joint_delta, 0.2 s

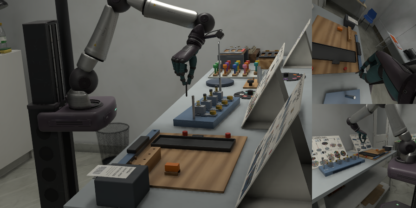R joints -23 29 -29 81 -20 96 124, 486 -84 199, -4 -6 -100, -61 -79 7, 2, tips 15 34 124, 16 57 125, 7 44 63, -10 42 56, -22 41 51. Torso joints 577. Base. Camera 717 -1793 568, -19 95 -25, 98 18 -6

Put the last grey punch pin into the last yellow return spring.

R437522531459514539533498t501515495i502486494m500500500r500500500l501500500 B500500500
